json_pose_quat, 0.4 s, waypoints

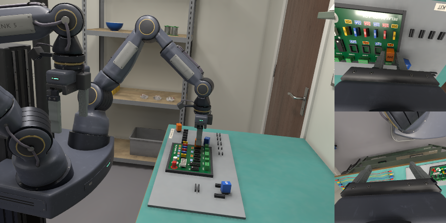R 219 -261 282, 0 0 -100, 0 100 0, 110. L 479 277 53, 0 0 -100, -10 99 0, 31. Base. Camera 571 -862 526, -19 93 -30, 97 22 7
{"right": {"position": [0.219, -0.261, 0.282], "rotation": [0.001, 0.000, -1.000, 0.000], "gripper": 0.110}, "left": {"position": [0.479, 0.277, 0.053], "rotation": [0.001, -0.052, 0.999, 0.000], "gripper": 0.031}, "base": [0.000, 0.000, 0.000]}

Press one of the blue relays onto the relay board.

{"left": {"position": [0.480, 0.277, 0.063], "rotation": [0.000, -0.052, 0.999, -0.002], "gripper": 0.038}, "base": [0.001, 0.000, 0.000]}
